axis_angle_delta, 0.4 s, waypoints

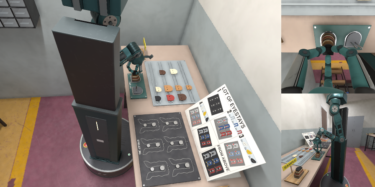R 235 -129 90, 0 0 -100, -98 20 0, 21, tips 0 -17 153, 17 10 153, -18 10 153. Base. Camera -618 -240 979, 60 4 -80, 19 -98 10

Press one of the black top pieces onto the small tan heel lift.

position: 0.0 0.0 -0.7; gripper: 0.6; thumb: 0.0 1.0 -0.4; index: -1.4 -0.8 -0.7; middle: 1.4 -0.8 -0.7
base: 0.0 0.0 0.0
